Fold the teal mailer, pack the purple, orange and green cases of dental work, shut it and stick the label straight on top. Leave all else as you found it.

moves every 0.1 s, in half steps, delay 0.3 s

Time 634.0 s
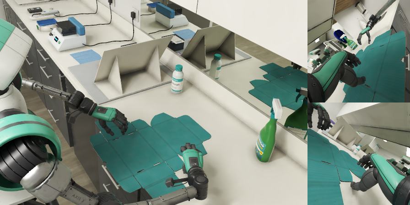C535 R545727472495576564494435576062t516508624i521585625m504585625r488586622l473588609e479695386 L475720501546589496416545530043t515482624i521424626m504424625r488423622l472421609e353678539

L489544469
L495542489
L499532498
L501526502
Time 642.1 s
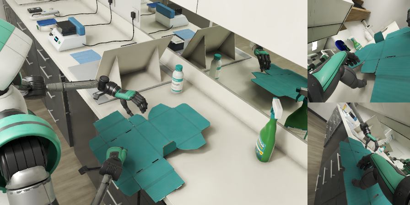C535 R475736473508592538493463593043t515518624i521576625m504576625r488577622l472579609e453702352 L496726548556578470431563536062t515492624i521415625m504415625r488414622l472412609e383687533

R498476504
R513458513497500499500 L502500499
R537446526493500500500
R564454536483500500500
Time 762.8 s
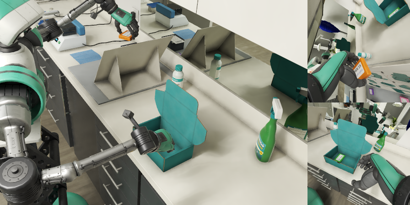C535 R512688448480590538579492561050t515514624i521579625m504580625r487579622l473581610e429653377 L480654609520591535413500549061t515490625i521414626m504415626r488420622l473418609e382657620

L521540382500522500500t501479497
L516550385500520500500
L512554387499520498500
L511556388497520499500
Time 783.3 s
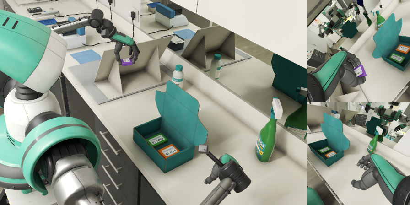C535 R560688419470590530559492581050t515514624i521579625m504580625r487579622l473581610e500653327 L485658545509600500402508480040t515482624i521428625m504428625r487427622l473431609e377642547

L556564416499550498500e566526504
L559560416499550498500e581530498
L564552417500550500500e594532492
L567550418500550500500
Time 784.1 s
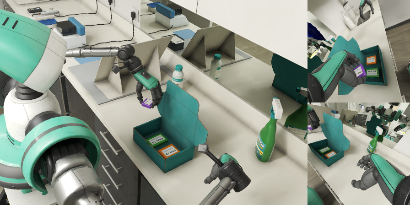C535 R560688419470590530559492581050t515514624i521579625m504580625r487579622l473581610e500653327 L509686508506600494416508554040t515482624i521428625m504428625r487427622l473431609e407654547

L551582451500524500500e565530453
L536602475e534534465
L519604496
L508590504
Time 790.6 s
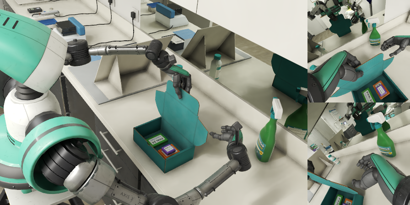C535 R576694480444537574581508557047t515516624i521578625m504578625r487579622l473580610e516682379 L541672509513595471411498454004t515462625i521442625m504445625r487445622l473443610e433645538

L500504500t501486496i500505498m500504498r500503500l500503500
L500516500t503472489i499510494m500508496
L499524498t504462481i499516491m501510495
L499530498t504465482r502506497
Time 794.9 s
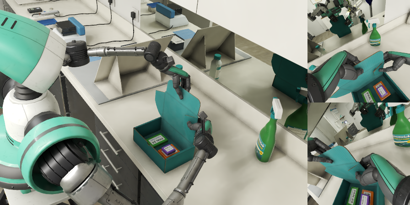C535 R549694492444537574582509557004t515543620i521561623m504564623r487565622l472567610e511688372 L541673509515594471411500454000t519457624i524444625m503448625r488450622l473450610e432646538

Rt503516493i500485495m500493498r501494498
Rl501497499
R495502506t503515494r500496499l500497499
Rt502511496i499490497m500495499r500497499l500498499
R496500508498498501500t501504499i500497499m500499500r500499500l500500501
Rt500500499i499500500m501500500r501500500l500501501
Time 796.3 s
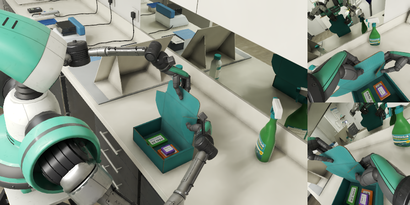C535 R549694489443537574581509558012t514538621i521565624m504566625r487566622l472566610e510688370 L541673509513595470411498454000t519459624i524444626m503447625r488449622l473450610e433646538

R524464461494498495500t500501501m500501501r499498500 L498464528t499508500i500493500m500492500r501492499l500491500e493480505
R517432457487496487500t501516497i500493499m500496500r499496500 L491434554497498499500t498514500i499488500m500488500r501488500l500486500e485466510
R510412476478494479500t500503500i500498500m500499500r500499500 L475438573485496493500t497521500i499484500m501485500r500484500l500482500
R502408506469490473500t500503500i500497500m500499500r500499500 L457462583474494486500t496524499i498485500m501484500r499483500l498482500
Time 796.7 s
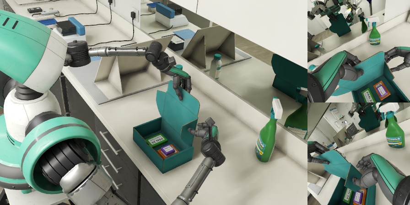C535 R554693481443538573581510558034t515522624i521572625m504572625r488571621l473573609e510687366 L541673509513595471411498454004t519461624i525441625m503444625r488446622l473446610e433646538

R497406531466490468500t500507498i500494499m500497499 L441496591467492484500t498513499i498491500r499487500l500486499
R493412546466490468500t500498500i500499500m499500500 L433520590463490482500t499504500i498497500
R481426557466490468500t499494501m500498500 L431538584462490480500t500498501
R468438566466490468500m500499501 L433546575463492482500t500497501l500499500e400538513
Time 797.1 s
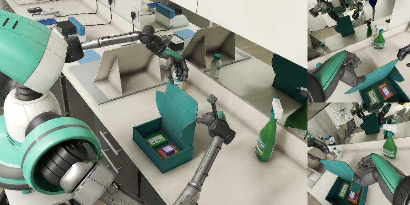C535 R556675478448560561579506561023t515530624i521567625m504570625r488569621l472570609e517675364 L535662525520589459413497451045t515485624i523423626m504426625r488427622l472425610e425644543

R457450571466490468500 L435556568463492482500
R450464576469490468500t500499500 L442568564462490480500
R448492579475492474500 L457586551460490481500
R451518577480494482500 L478596542462492483500
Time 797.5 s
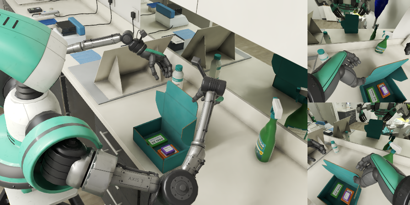C535 R552660490462584539576504565025t515527624i521567625m504568625r487568621l472570609e526661381 L521669542535571438416495446047t515485625i521422625m504422625r487422622l473419609e403653548

R465544555489498491500 L516588538471494486500
R478560532498500497500t500502500i500498500m500497500r500498500l500497500 L546570529479494490500
R488560511t500505500i500495500m500495500r500495500l500495500e498524494 L555540496489496495500
R492548498m500495500l500495500 L548516467
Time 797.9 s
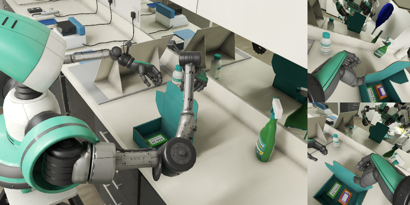C535 R542661506475595520572504569025t515527624i521567625m504567625r487568621l472570609e526652401 L514687553548546425419491443047t515484625i521422625m504422625r487422622l473419609e391663546

R494526495t500504500i500495500m500495500r500495500l500495500 L527500472
R494506499t500504500i500495500m500495500r500495500l500495500 L507498488500500500500
Rt500504500i500495500m500495500r500495500l500495500
Rt500504500i500495500m500494500r500495500l500495500 L498500501
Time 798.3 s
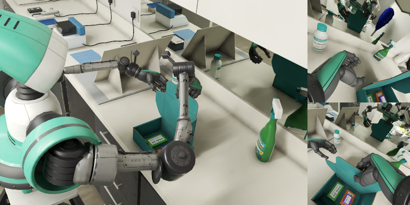C535 R539673508476595520572504569017t515531624i521562625m504562625r487564621l472565609e525656402 L525695552551538423419490442047t515484625i521422625m504422625r487422622l473419609e401672542

Rt500504500i500495500m500494500r500495500l500495500
Rt500504500i500495500m500494500r500495500l500495500
Rt500504500i500494500m500495500r500495500l500495500
Ri500498500r500496500l500496500
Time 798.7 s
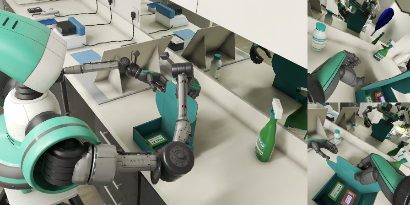C535 R539673508476595521572503569006t515535624i521557626m504556626r487558622l472559609e525657402 L525694551551538423419490442047t515484625i521422625m504422625r487422622l473419609e402672542

Rt501512496i500493497m500497498r500494500l500494500
R500502500t503525489i499486493m501494496r500495500
R500512500t505535482i499483491m501492495
R500522500t504533482i498483490
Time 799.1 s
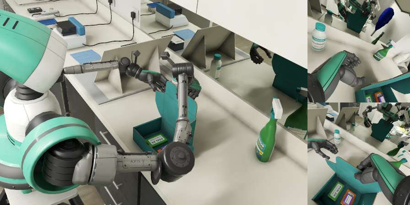C535 R539673508476595521572503569000t515537625i521553626m504551626r487552622l472554609e525657402 L525694551551538423419490442047t515484625i521422625m504422625r487422622l473419609e402672542

R499528498t504533483i499480490m500490495r501495497l500499500
R500534500t503532484r501494497
R499536503t503532483r501495498
R501538502
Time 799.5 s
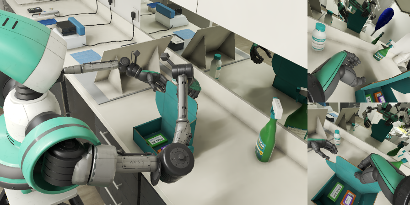C535 R539673508477595522572502569000t516541623i521553625m505551625r487549622l472549609e525658401 L525694551551539423419490442047t515484625i521422625m504422625r487422622l473419609e402672542

R501538502
hold
hold
hold
L505502504
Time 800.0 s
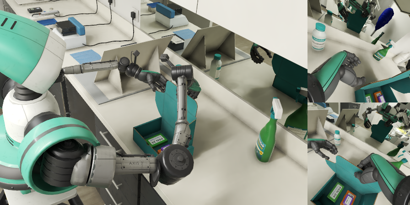C535 R539674508477595523572501569000t517541623i521553625m503550625r487547622l472549609e525658401 L524694551551539423419490442047t515484625i521422625m504422625r487422622l473419609e402672542

L507504507
L507506507
hold
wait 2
L506502481499504498500t500503500i500497500m500498500r500497500l500498500e496496501
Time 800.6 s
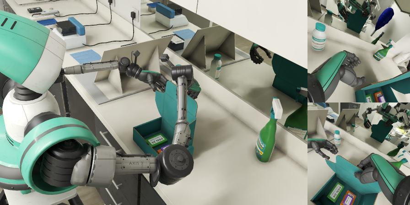C535 R539674508477595523572501569000t517541623i521553625m503550625r487547622l472549609e525659401 L525694551551538423419490442047t515484625i521422625m504422625r487422622l473419609e403672542

L506502459499506496500i500498500
L494502456t500504500i500497500m500497500r500496500l500497500
L480502460
L482502459
L490502454t501504500
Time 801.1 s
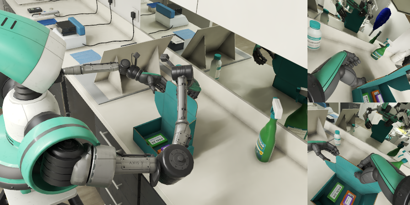C535 R539674508477595523572501569000t517541623i521553625m503550625r487547622l472549609e525658401 L525694545550537422418492444050t515485625i521420625m504420625r487420622l473418609e402672542

L499502452t502505500
L509504453t503503500i500501500m500501500r500502500l500501500
L517500457492500503500t503504500
L521498464486500505500t502500500i500503500m500503500r500503500l500503500
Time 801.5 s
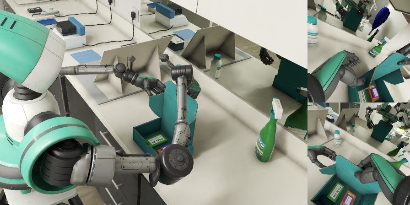C535 R539674508477595523572501569000t517541623i521553625m503550625r487547622l472549609e525658401 L521694536550537422418492444051t513485624i521419625m504419625r487418622l473416609e395671543

L524496471486500505500t501497500i499502500m500501500r500503500l500503500
L524496479486498505500t501488499i499505499m500502499r500505500l500505500
L521496485488498503500t502477496i499510498m500505498l500504500
L521498488491498504500t504475495i500512498m500507499r500504500l500504500
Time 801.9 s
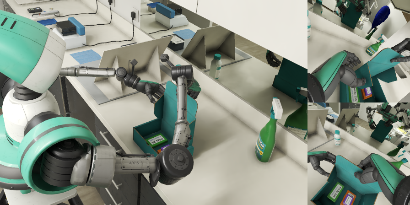C535 R539674508477595523572501569000t517541623i521553626m503550625r487547622l472549609e525658401 L523693527549533419418487445051t514487624i521421626m504421625r487420622l473418609e395671543

L519498492491498504500t503486498i500505500m500504500
L517496496491498504500t502496500i500502501m500504501r500506500l500506500
L513496498492498503500t501499500i500501500m500504500r500507500l500507500e509492503
L513498498494498502500t501497500i500504500m500504500r500507500l500507500
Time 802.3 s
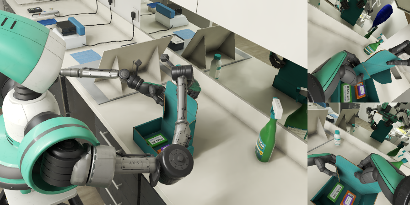C535 R539674508477595523572501569000t517541623i521553626m503550625r487547622l472549609e525658401 L527692523549528417419480445024t515469622i521432624m504426624r487425622l473423609e399671542

L512498499494498502500t502494499i500505500m500504500r500505500l500505500
L511498498t502493499i500504500m500504500
L509500499498500501500t502491498i500505499m500504500r500503500l500503500
L507500500t502491497i500505498m500505499r500503500l500503500
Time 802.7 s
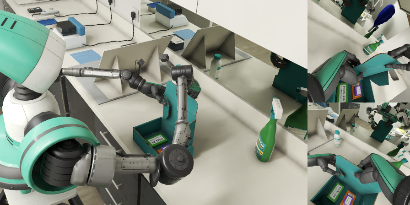C535 R539674508477595523572501569000t517541623i521553626m503550625r487547622l472549609e525658401 L529691521549524416420475446020t514467622i521434624m504431624r487433622l473431609e401670543

L507500500t502490497i500505499m500504499r500504500l500502500
Lt502489497i500504499m500504499r500504499l500501500
Lt503488496i500504499r500505498
Lt503487495i500504499m500503499
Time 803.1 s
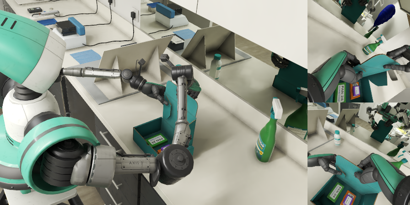C535 R539674508477595523572501569000t517541623i521553626m503550625r487547622l472549609e525658401 L529690521549523416420474446010t514463622i521440623m504436624r487435622l472433609e401670543

Lt503485495i500504499
Lm500503499l500502500
Lt504483494i500504499
L499502496t504482493i500505499m500504500
L494502492t504481492i500506498m500504499
Lt504481492i499508497m500506498r501506498l501503499
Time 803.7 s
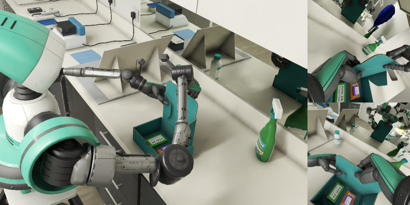C535 R539674508477595523572501569000t517541623i521553626m503550625r487548622l472549609e525658401 L529690521549523416420475446005t513462622i521444623m504439623r487436622l472433609e402670543

Lt504484494
L501504494t504486495i500507498m501506498r501506498
Lt504488496i500506499m501505499l500502500
Lt504489496i500505499r501505498
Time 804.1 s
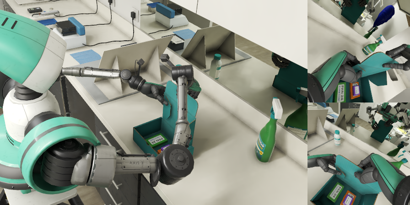C535 R539674508477595523572501569000t518541623i521553626m503550625r487547622l472549609e525658401 L529690520550524416420476445004t513460622i520443623m504438624r487434622l472432609e400670543

Lt503491497i500504499m500504499
Rt501525489i499484494m502493497 Lt503494498i500502499m500503499r500504499
Rt500509497i500495498m501498499r500499500 L503504498t503495499
Rt500499500i499500500m500501500r500501500l500501500 L504504502t503492497i499503498m500504498
Ri498501500r500502500l500502500 L504504502t505481492i499509496m500507497r501506498
Rt498499500i499502500m499502500r500503500l500503500 Lt505473487i499513495m500509497r501506498l500503500
R500496500t499499500i499503500m499503500r500503500l500503500 L500502500m500508497
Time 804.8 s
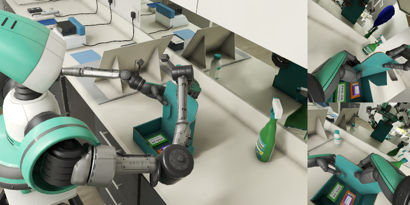C535 R539674508477595522572502569000t519540624i524554626m504550625r487547622l472549609e525659401 L529690520550523416420475445006t514461622i521443624m504438625r487434622l472431609e400670543

R499484498t499495499i500506499m499508500r500507500l500507500 Li500513495m500509497l500503500
R499486498t498488500i500512500m500512500r500512500l499516500 Lt506473486m500509496l500503499
R500490500t498484500i500515499m501515500r500516500l499516500 Ll500503499
R503466498494504499500t498481501i500517500m501516500r501517500l500516501 L505504504i499514494
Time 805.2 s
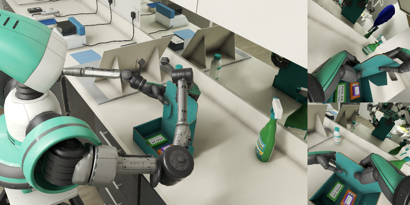C535 R539678508476595521572504569002t518538624i521556626m502553625r487550622l472552609e525660401 L529690521549523416420475446004t514460622i520444624m504439624r488435622l473433610e401670543

R508436497489508498500t499485501i500514500m501515501r501518500l500513500 L512506507
R511426498483510500500t499491500m501512500r500514500l500514500 L514508510
R518434502477514499500l501510499 L513514508
R540456512476516497500 L509524503
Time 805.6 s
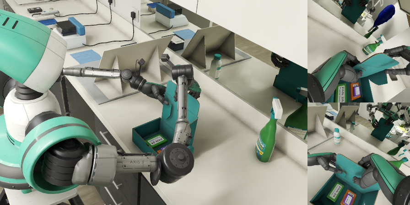C535 R539673508477595519573504568033t516522624i521571625m503569625r487566622l472569609e525657402 L530690521549523416420475446003t515460622i521444624m504440624r488437621l473435609e401671543

R554478522479514497500 L503534501t503474486i499515493r500502500
R537494516486508497500 L501540497
R516500506 L501538497t500474487i498514494m500507497r500503499l500501500
L499532496
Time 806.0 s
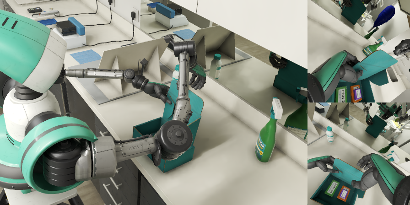C535 R544659508479598507580513559052t515513624i521580626m504580625r487580622l473583609e523644413 L532691523550523416420475446003t517460622i521443624m504441624r488438621l473436609e404672542

hold
hold
hold
hold
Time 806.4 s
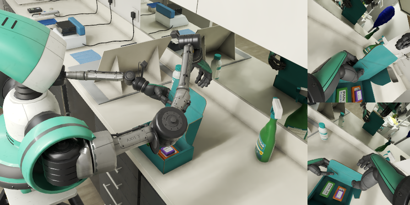C535 R549658510480598502582515555052t515513624i521580626m504581625r487580622l473583609e521640418 L533693523550522416420476445002t522459622i521441624m504441624r488440621l473437609e404674541

hold
R501500502
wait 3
R528506520
R554514536501500502500
R558528538501498502500
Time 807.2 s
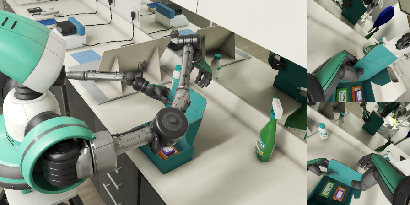C535 R549658510480598502582515555052t515513624i521580626m504581625r487580622l473583609e521640418 L533693524550522416420476445002t523458621i520441624m504441624r488440621l473437609e404674541

R549540532502498499500
R529550517
R507552500501498497500
R484532487485496496500
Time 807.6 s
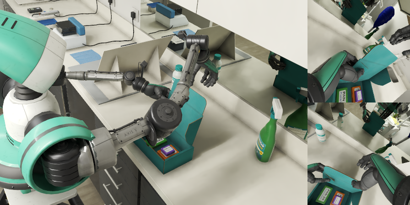C535 R557661515479598502581516556052t515513624i521580626m504581625r487580622l473583609e516637426 L533693524550522417420476445002t523458621i520441624m504441624r488440621l473437609e404674541

R464524479469496497500
R461526478470496506500t496487503 L499524496
R465536478477498516500t496483503
R471546476484500516500t497484503e511520485
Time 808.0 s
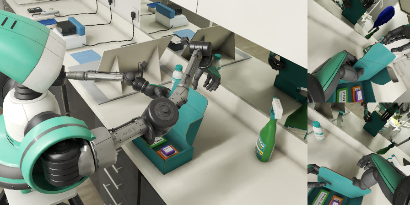C535 R559667516481598499581516557041t518524622i521580626m504581625r487580622l473583609e514638428 L532694523550523417420476445002t523458621i520441624m504441624r488441620l473437609e404674541

R477542477492500510500
R478538479
R480536482t499497499i500499500m500499500r500499500l500499500
R485536486t500505499
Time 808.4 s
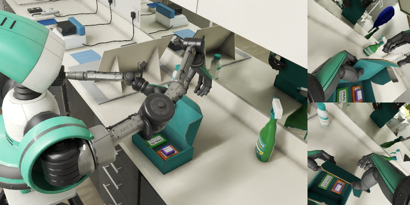C535 R549670510473595482578532554057t514509625i521580626m504581625r487580622l473583609e513637430 L532694523550522416420476445002t523458622i520441624m504441624r488441620l473437609e404674541

R490538490t500507499i500498500m500497500r500498500l500497500
R495536493t500502500i500497500m500499500
R499530498t500513499i499491499m500495500
R499524498t500511499r500493500l499493500
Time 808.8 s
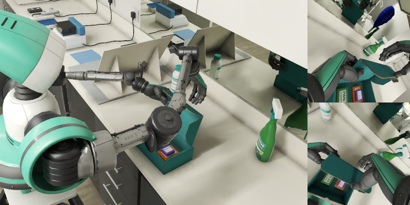C535 R545677507472594481577534554057t515507625i521579626m504580625r487580622l473583609e518644423 L532694523550522416420476445002t523458621i520441624m504441624r488441620l473437609e404674541

Rt500509500i500493499m500496500r500499500
R502510499498500501500t501511500r500498500
Rt501513499
hold
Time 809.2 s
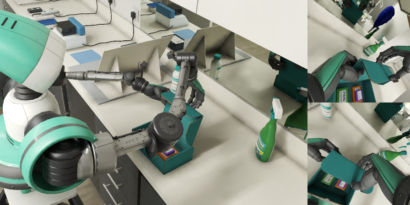C535 R543682506472594481577534554055t515508624i521578625m504579625r487579622l473579609e519648421 L532694523550522416420476445002t523458622i520441624m504441624r488441620l473437609e404674541

Rt501515499i500493499m500496499 Lt498478490i500514495m501506498
Rt501516499i499492499r500498499 L502518496t498490496i500506498m500503499r500501500
Rt501517499i499491499 L503510498t499500500i499500500m499500500r500499500
Rt501519498m500495499 L506500498499500506500t499501500i499499500m499499500l500499500
Rt501521498i500489499m500494499l500499500 L506490498501498504500t499499500
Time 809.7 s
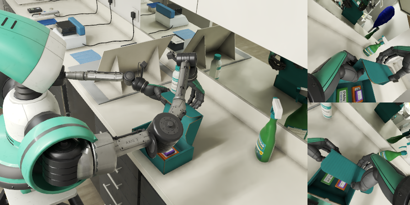C535 R543682506472594481577534554054t515508624i521577625m504578625r487578622l472574609e518648421 L532694523550522416420476445002t524459622i521441625m504441624r488441620l473437609e404674541

Rt501523498 L500484500t500499500r500499500
Ri500489499 L491488501501498502500t501500499i500499499m501499499r500499500l500498500
Rt501525497 L485492506t499509500i500493500m501493500r500494500l500493500
Rt501524498 L478494510t496508501i501495500m501496500r500496500l500499500
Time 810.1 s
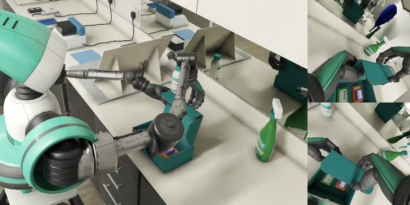C535 R544682506472594481577534554054t515507624i521576625m504577624r487577621l472573609e519648421 L533693523550524417421474445007t522461622i520439625m503439624r488439621l473436609e404672541

Rt502523498i500491499 L475496517t494513501i501492500m501492500r500492500l500495500
Rm500496500 L476498521t493511501i501496500r500494500
Rt502522498i500492499 L479502529t493516500i501491500m501490500r500489500l500491500e483494504
Rt502521498 L482502537t497504501i500498501m500498501r500498500l500498501
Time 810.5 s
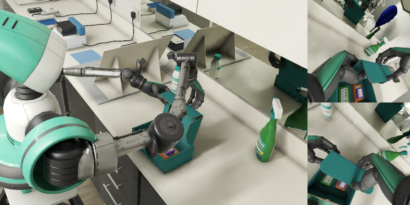C535 R543682506472594481577534554054t515507625i521575625m504576625r487577621l472573609e519648421 L529691525551525417421474444022t520469623i520432625m504432625r488432621l473432609e401671543

L473510528511502505500t500496500i500501500r500502500
Rt502520498 L458520509525502512500t501498500i500500501m499500500r500502500l500501500
Ri499493499r500499501 L454526493534502518500t501496500i500504500m500504500r500503500l500501500
Rm500497499 L458530481537502518500t501491499i500505499m500503499r500502500
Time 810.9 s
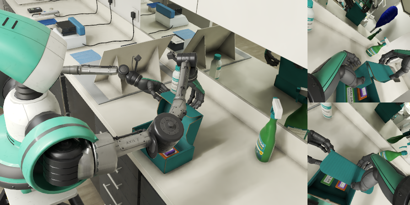C535 R544682506472594481577534554054t515507625i521575625m504576625r487577621l472573609e519648421 L524691531550526417421474444042t514482624i521426625m505425625r488425621l473426609e397670543

L464532472537502518500t500501500i500502499m500501500r500500501
L467534467537502518500t501500500i500501500m500501500r500501500
L471534464537502516500t500503501m500502501r500501500
Ri500492499m500496500r500498499 L472534463537502516500m500502500
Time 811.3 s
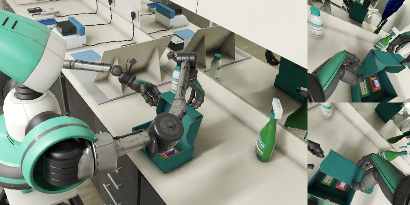C535 R543682506472594481577534554054t515507624i521576625m504577625r487577622l472573609e519648421 L514699529545551427423479439029t515474624i521431625m504429625r488428621l473428609e390662546

L482536466533502516500
L494534473529502514500
L500534483521502510500
L504532492
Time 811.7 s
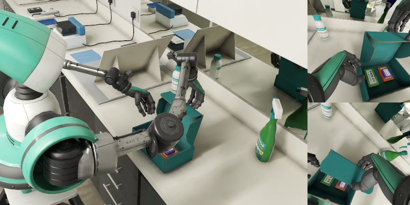C535 R544682506472594481577534554054t515507624i521576625m504577625r487577622l472573609e519648421 L507707522536574444425488435031t515476625i521430625m504430625r488429621l473428609e387659547

L502528499
L500524500
L500524500i500498500
L499530498
